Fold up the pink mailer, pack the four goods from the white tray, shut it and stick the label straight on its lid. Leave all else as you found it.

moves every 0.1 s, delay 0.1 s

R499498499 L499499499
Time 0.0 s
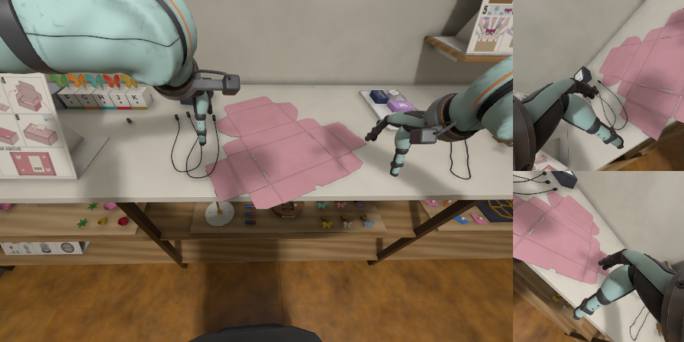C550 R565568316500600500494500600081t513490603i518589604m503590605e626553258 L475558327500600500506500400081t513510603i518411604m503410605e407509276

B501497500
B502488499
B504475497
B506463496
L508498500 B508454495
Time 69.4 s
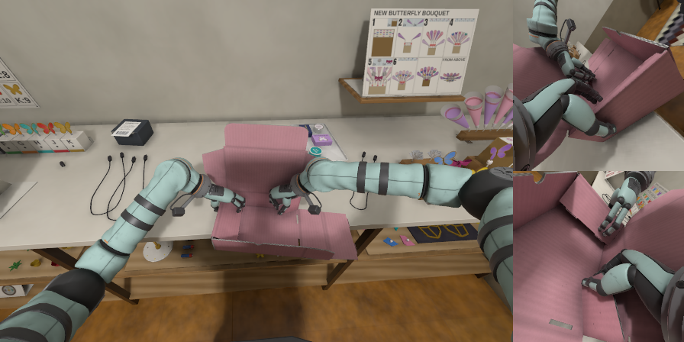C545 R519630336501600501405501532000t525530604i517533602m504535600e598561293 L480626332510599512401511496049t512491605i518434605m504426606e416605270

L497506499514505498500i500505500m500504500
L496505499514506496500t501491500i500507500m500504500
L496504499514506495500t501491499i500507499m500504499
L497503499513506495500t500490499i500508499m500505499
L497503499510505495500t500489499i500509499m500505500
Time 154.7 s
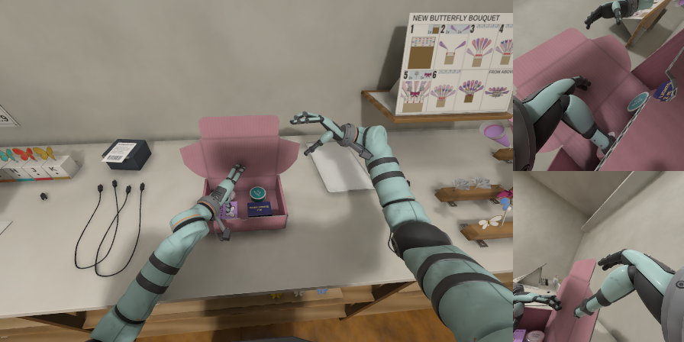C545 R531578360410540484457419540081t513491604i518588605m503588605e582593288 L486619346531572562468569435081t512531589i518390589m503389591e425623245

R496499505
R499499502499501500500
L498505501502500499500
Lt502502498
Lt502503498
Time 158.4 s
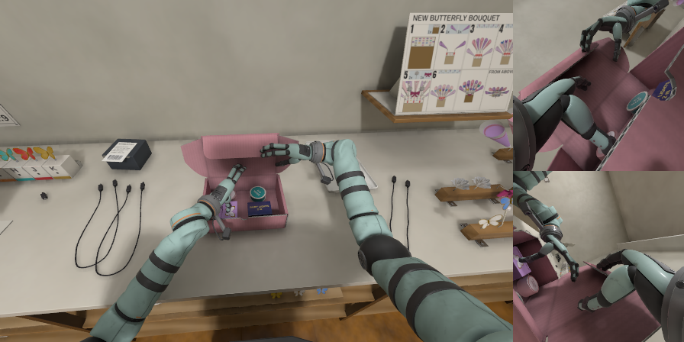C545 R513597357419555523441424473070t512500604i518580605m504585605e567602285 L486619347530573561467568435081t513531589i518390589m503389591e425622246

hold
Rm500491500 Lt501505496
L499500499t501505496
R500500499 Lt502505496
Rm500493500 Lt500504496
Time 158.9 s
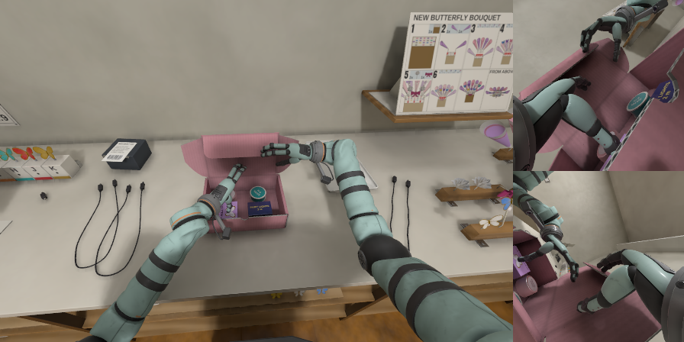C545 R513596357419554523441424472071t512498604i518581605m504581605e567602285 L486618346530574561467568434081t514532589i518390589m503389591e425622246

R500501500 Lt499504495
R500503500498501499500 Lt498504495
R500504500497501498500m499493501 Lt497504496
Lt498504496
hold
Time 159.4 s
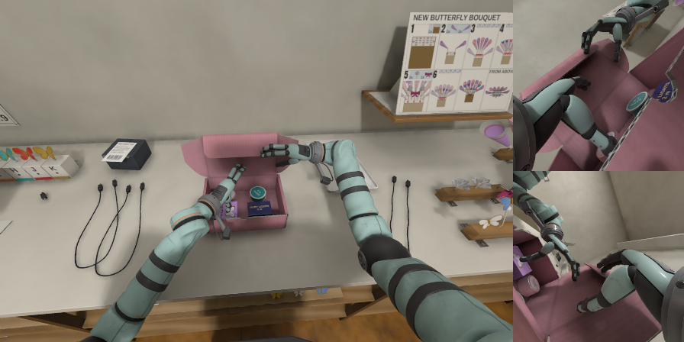C545 R513597357420555523440424474070t512498604i518581605m503580605e567602285 L486619346530573561467568435081t513532589i518390589m503389591e425622246

Lt498503496
Rm500495500 Lt498504496
Lt499504496
R500493500498500501500t500505500i500495500m500498500 Lt500504497
R499472498496498505500t500511500i500489500m500500499 Lt501504497
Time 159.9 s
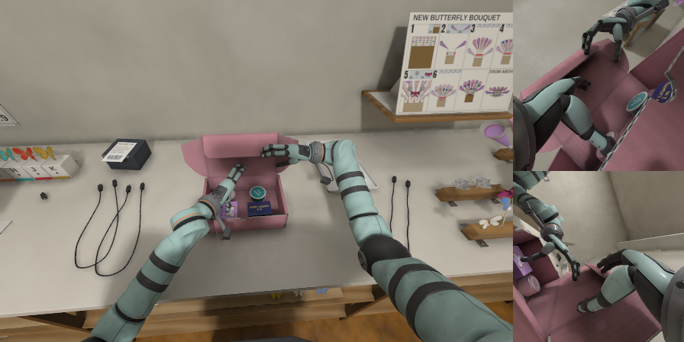C545 R513597357420555522440424474069t512498604i518581605m503579606e567602285 L486619346530573561467568435081t512531588i518390589m503389591e425622246

R504457498495497508500t500502501i500499501
R517463500492497508500t500505501i500499501m500498500 Lt501504497
R533477502491498507500t501505500i500497500m500494500
R548490502494499505500t501509499i500493499 Lt501504497
R554498500496501503500t500497499i500503499m500499500 Lt501504497
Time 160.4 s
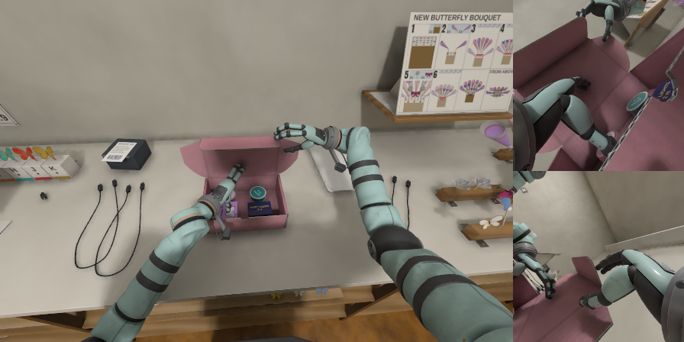C545 R523581357413547513451415481054t513508605i518573606m503575605e572597288 L486619346530573561467568435081t513531588i518390589m503389591e426622246

R547504498494507500500t500499500i500500499m500496500
R538508496491515498500t500501500i500496500m500495500 Lt500504498
R529512494488521496500t500504500i500494500 Lt498504497
R522514494487524495500t500503500i500497500m500499500 Lt499503497
R516514494487524492500t500510499i500493500m500497500
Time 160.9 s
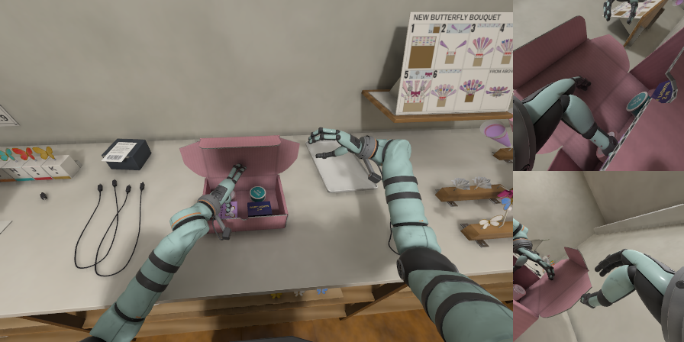C545 R545586356419552526448415508047t513510604i518569605m503570605e585602278 L486619346530574561467568434081t513532589i518390589m503389591e425622246

R510514495486522487500t499500500i500499500m501500500 Lt499503497
R503514496486519483500t500499500m500498500e516504483 Lt501503496
R498513498487516480500i500502500e515496493 Lt502503496
R495512503487514479500e513489503 Lt499503496
R493510513489511483500
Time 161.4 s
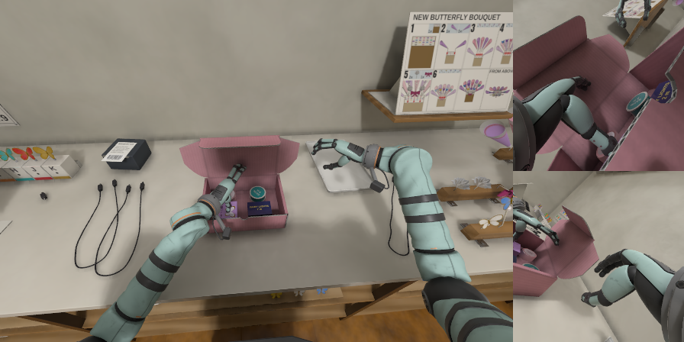C545 R549595355451580534437440549044t513511604i518567605m503568605e594607266 L486619346530574561467568434081t513532588i518390589m503389591e425622246

R490505532494506491500 Lt498503497
R489501542 Lt499503497
R492499527 Lt500503497
Lt501503497
R499498499
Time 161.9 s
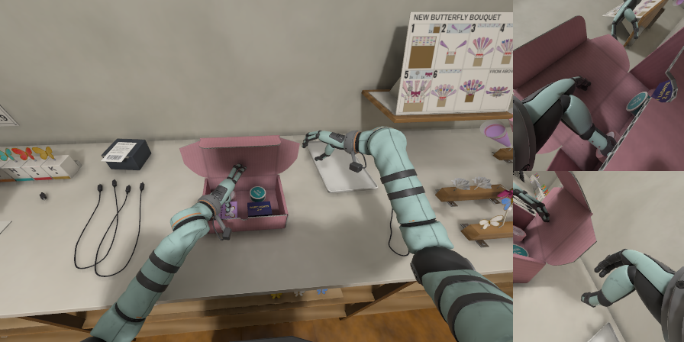C545 R546599368463588530435452559044t513511604i518568605m503568605e591600277 L486619346530573561467568434081t512531588i518390589m503389591e425622245

hold
Lt501504498
L499502500t502504498
L499504499t500504498
Lt499503497
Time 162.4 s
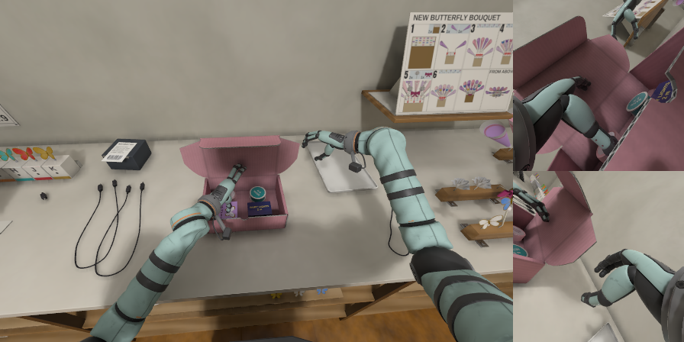C545 R546598369463588531435452558044t513511604i518568605m503568605e590600278 L486619346530573561467568435081t513532589i518390589m503389591e425622246

L498505500t500503497
Lt499503497
Lt500503496
hold
Lt498503496
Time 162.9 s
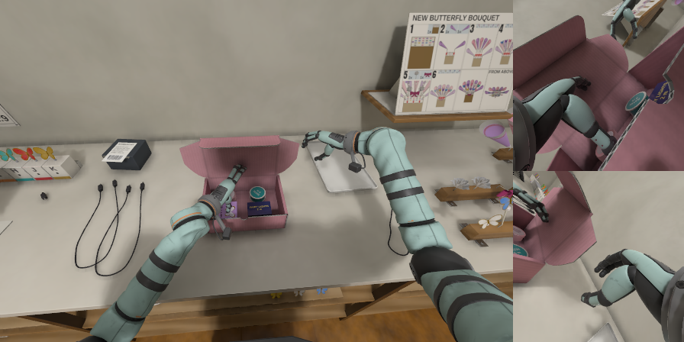C545 R546599369463588531435452558044t513511604i518568605m503568605e590600278 L486619346530574560466567434081t511531589i518390589m503389591e425622247

Lt498503496
Lt499503497
R496498499
R488498499501500499500 L498504500
R480498499 Lt501504497
R476499499501500500500 L497505500t502504497
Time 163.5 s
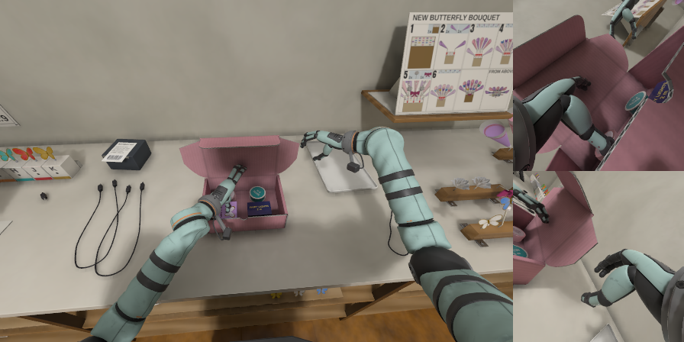C545 R544598369464588532434452558044t513511604i518568605m503568605e589600278 L486619346530574560467567434081t511531588i518390589m503389591e425622246

R478499496 Lt503504497
R489498488 Lt503504497
R497498480 Lt503504497
R499498477501500500500e505511485 Lt503504497
R498500476502500502500e503514482
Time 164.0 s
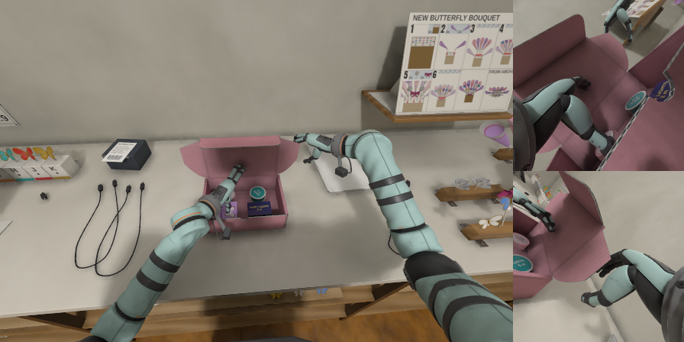C545 R536598364464587533434451558044t513511604i518568605m503568605e588603276 L486619346530574560466567434081t512531588i518390589m503389591e425622246

R495501476504501505500e500519477 Lt504505497
R493502477506502507500
R490503479508504508500
R487504481509506509500 L499505502
R483504484508506509500 L499505502t503505496m498497499
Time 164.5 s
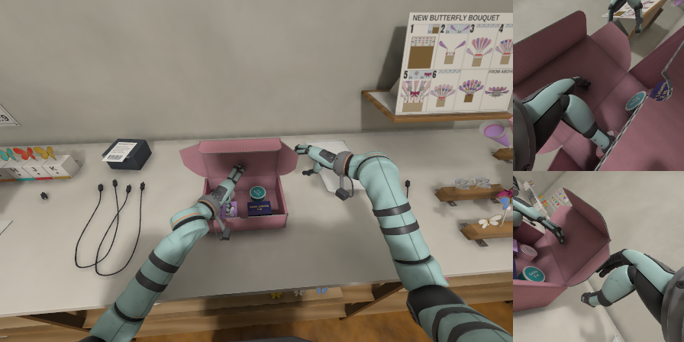C545 R533599352458580542442440555044t513511604i517568605m503568605e587614263 L486619346530574560466567434081t512531590i518390589m505391591e425622247

R480504487508507508500i501499501 Lt505505495
R478505492508507506500 Lt503505495
R477505496507506506500e473512482 L498504501m498496498
R476504499506506505500i502499500e479508488 Lt500504495
R475503502505506503500e480505493 Lt498504495
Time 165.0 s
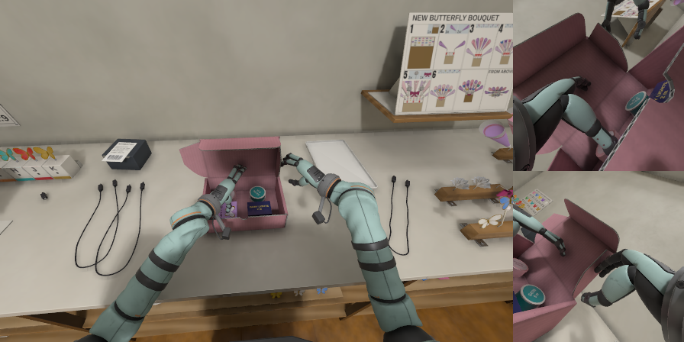C545 R523601347453566559459425552044t513511604i517567606m503568605e572624250 L486619346530574560466567434081t513532589i518390589m503390591e425622247

R475503505503507501500e478503498 Lm499498499
R477502509501507501500e476501502 L499503500
R480500513501507500500i501502500e475499506 L498504500t501504496m501501500
R483500516500507499500i500503500e479497510 Lm501502501
R487499519500504500500e492495517 Lt502504496m501502501
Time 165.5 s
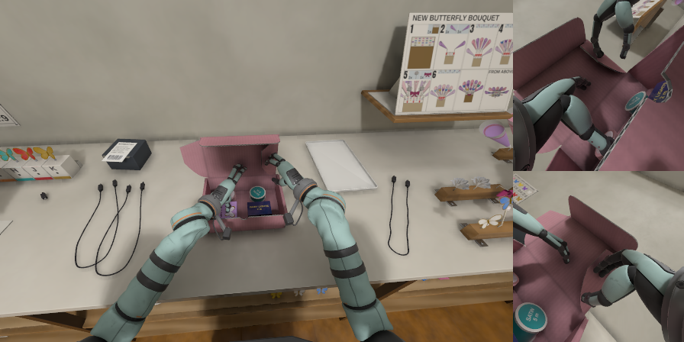C545 R512603351460561568468421553043t513511604i519565606m503568605e560625249 L486619346530574560466567434081t511531588i518390589m502387590e425622247

R492499519e503494519 L499505501
R496499512e504496512 Lt503505496
Ri499500500m501503501e501498504
L498504500t504505497
Rm500504501 Lt504505497
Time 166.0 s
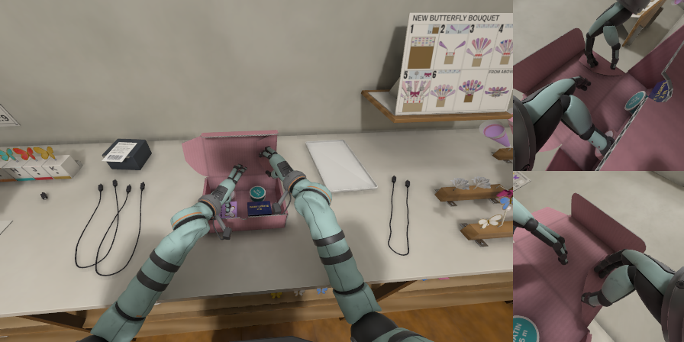C545 R508603358462561569470421553043t513511604i518568606m503565604e559623255 L486619347530574560466567434081t511531588i518390589m503389591e425622247

Rm500505501
Lt503505497
hold
Rm500505502
Rm500506502
L499505501t503505496
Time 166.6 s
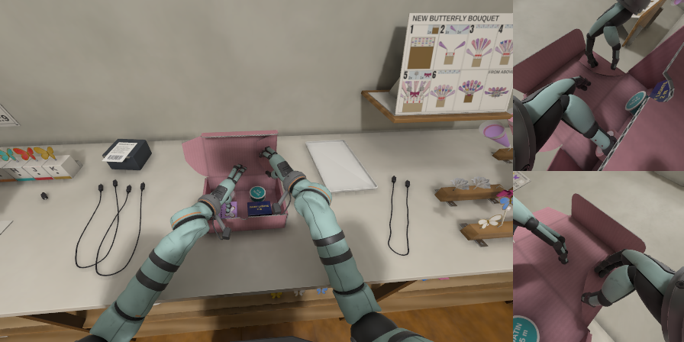C545 R508603358462561569470421554044t513511604i518568606m504566605e559623255 L486619347530574560466567434081t512532589i518390589m503389591e425622247

L499504501t502504496
Lt504504495
R502499497t500496500i500503500m500508500 Lt501498502i500504504m500504504
R509497485500497499500t500491500i500509500m500515499e527501495 Lt500491507i500510508m500510508
R518496476499494499500t500486500i500514500m500522498e547499494 Lt500488510i500512509m500512509
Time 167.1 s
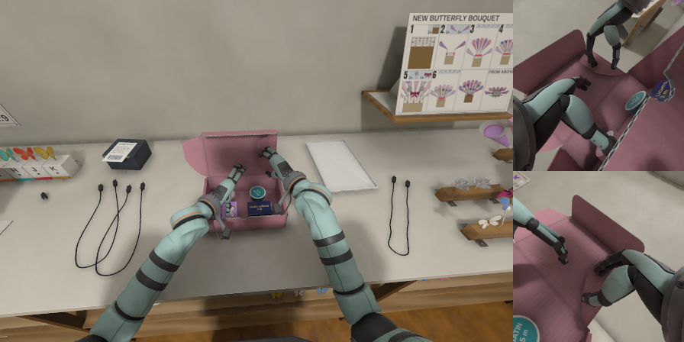C545 R509603358462561569470421554046t513511604i518568606m504570606e559624254 L486619347530574560466567434081t513532588i518390590m503390591e425622247

R526496478497490498500t500483499i500514500m499526496e559490500 Li500513509m500513509
R531495485494488496500t500482496i500517496m499527492 Li500512508m500512508
R534494495491488493500t500484494i500517492m500525487 Li500512506m500513505
R536492498489490491500t500483491i500515491m500517487 L498500502501500499500t501490506i500514504m500513502
R544493493487494490500t497483489i500515489m500507491 L491484499498499501500t502488507i500512502m500512500
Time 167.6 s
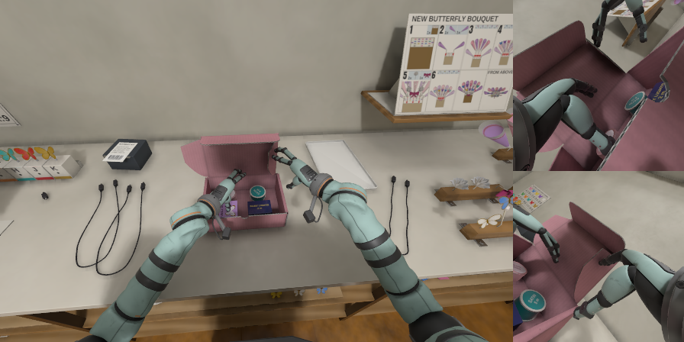C545 R522601349456569557456428553081t513487602i518592603m503606598e589616257 L486619346529575559466566433081t511528593i518409603m503409605e425622248

R541496481488499490500t500487490i500514490m500500497 L483468493495498502500t501488507i500509501m500512500
R516500461495508496500i500509493m500498500e511507468 L474464479495499502500t500489505i500510500m500513500
R487502451501513501500m500498501e475537460 L465469470496500501500t500491504i500512500m500512500
R462501462498509499500e458535486 L458475472497502502500t500489502i500506500m500505500
R447502484494503495500t500499499e453521518 L454481481496503503500t500489501i500505500m500504500
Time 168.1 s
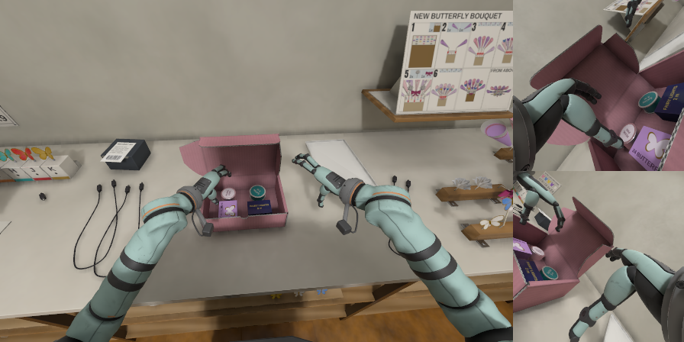C545 R534601333465580549454440565081t513470590i518610590m503611591e601612246 L474606338526581553465559427070t512510603i518427605m503429605e415620246

R444504506494500496500e451512532 L451489493494505503500t500486500
R447506519496500498500e452506533 L448493500493507503500t500488500
R449506524498500498500 L446493501493508503500t500498500i500502500
R454508526502500500500 L450492502495508503500t501490500i500508499m500504499e458462493
R469519528508500505500 L463493511498508501500t500496500i500501500m500500501e477473502
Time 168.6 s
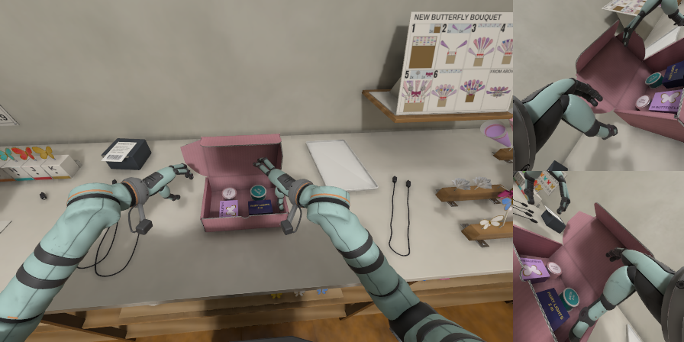C545 R506604337472586543452448571081t513469589i518610590m503611591e576618260 L448600334526587542454549426049t513494604i518432605m503432605e389604243

R484528526512500509500 L474494521501508499500t500493500i500502500m500501500e491483512
R497525516511500508500 L479494527502508499500t500499500i500496500m500498500e499489518
R503518504508500505500 L483495528502507499500i500497500m500499500
R504513499505500504500 L492497530
R502510499504500503500 L500499532
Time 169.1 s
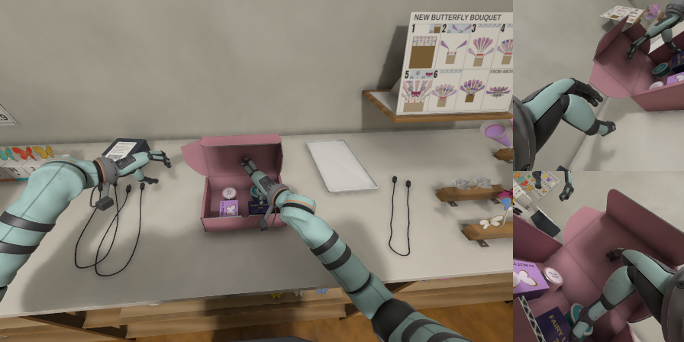C545 R497615348464575556458434562081t513469589i518610590m503611591e571621258 L433598346532587538444550434043t513489604i518433605m503433605e383594249

R502509499 L504499532
R502507499 L505499529
L504500516
Rt501499499
R501505501
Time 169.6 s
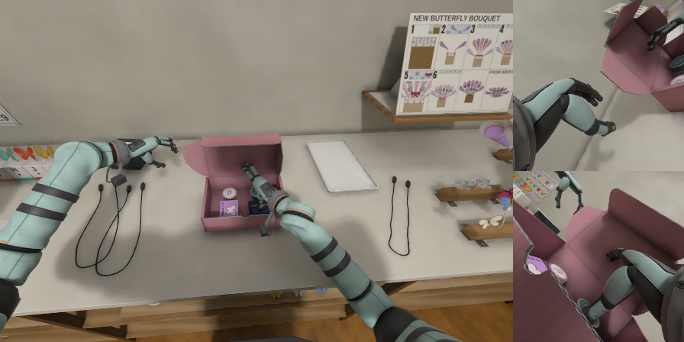C545 R497618348462573558459431560081t512470590i518610590m503611591e571622256 L433598361533586538443550435044t513489604i518432605m503433605e390592263

Rt502498499 L501499500500500500500
Rt502497499
Rt502497498
Rt502497498
Rt502497498
Rt502496498 L502498500
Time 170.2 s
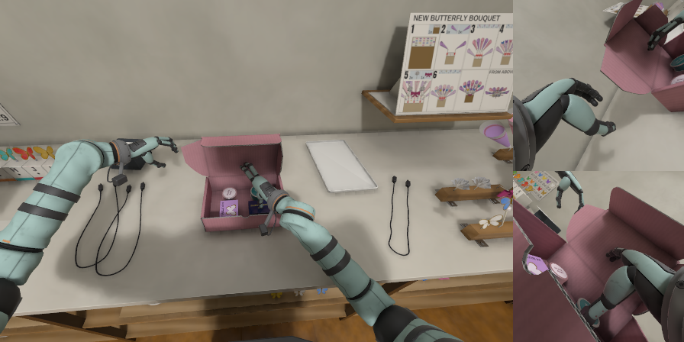C545 R497619348463573557459432561081t512470590i518610590m503611591e571621257 L433598361533586538443550435044t513489604i518432605m503433605e391592263

hold
Rt502496497
Rt506496496
Rt502496496
hold
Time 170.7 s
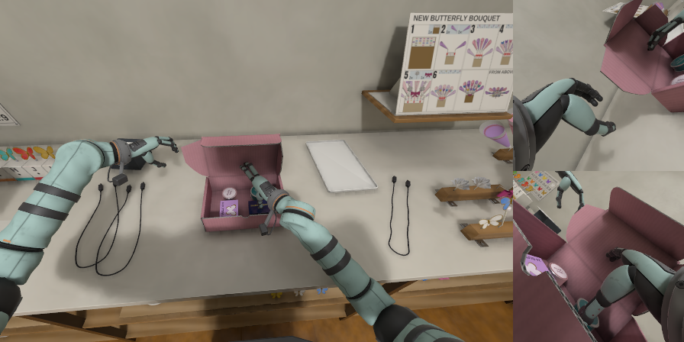C545 R497618348463573557459432561081t513469590i518610590m503611591e571621257 L434598361533586538443550435044t513489604i518432605m503433605e391592263

Rt500496496 L508498501
Rt499496496 L518499503499500501500
Rt502496496 L524499504
L525499503499500501500
L520498495
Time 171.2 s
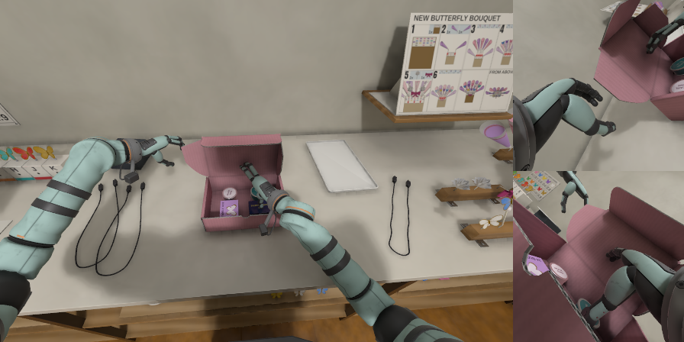C545 R497619348463573557459432561081t512469589i518610590m503611591e571621257 L441598363532587537443549434044t513489604i518432605m503433605e393592265

Rt503496497 L511498484
Rt503496497 L505499477
Rt503496497 L504499476501500499500
Rt504496497 L507500478504499497500
Rt504495496 L510501479507498495500
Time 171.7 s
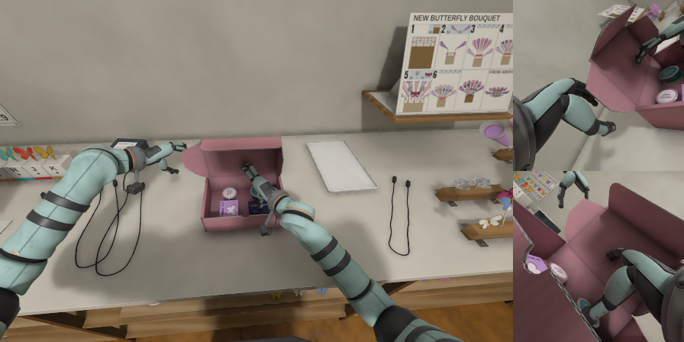C545 R497618348463573558459431560081t512470589i518610590m504610591e571622257 L446598353532587538444550434044t513489604i518432605m503433605e391594261

Rt504495496 L513502480509497493500e509527474
Rm499502499 L515504481509495493500i500501500
L518504485509493493500
Rt504494496m499503499 L521504489510493493500
L523505493510494494500i501501501
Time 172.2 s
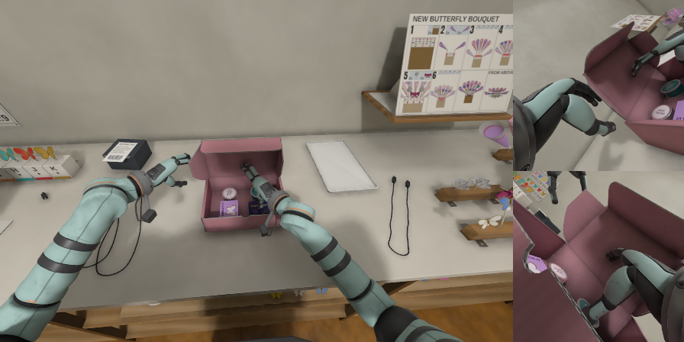C545 R497619348462572558459431560081t513470589i518610590m504609591e571622257 L453600345538575555458567439044t513489604i517432605m503433605e396608248

Rm499503499 L524505497509494495500
Rm499503499 L525504501507494496500
Rt503495496 L525504505505493498500
Rt505495495 L524503508504493499500
Rt503495495m500499500 L522502511503493499500i501499500
